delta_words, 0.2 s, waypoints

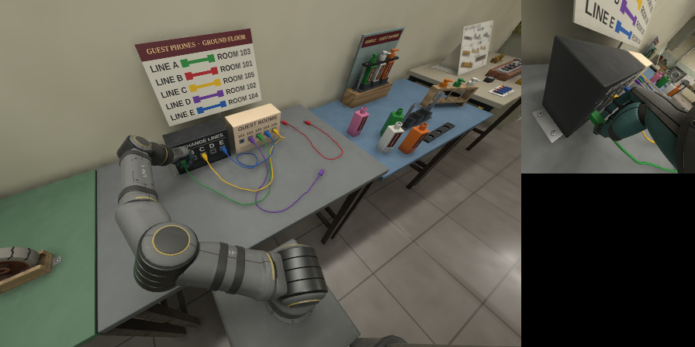R -280 509 492, -11 97 20, 71 -6 70, 10, tips 14 24 105, 17 51 105, 2 43 107. Base. Camera 579, 0 75 66, 100 0 0

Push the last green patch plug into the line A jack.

R left 1 down 1 near 1 tipaway 0 open 2t500499500i500501500m500501500 B500500500
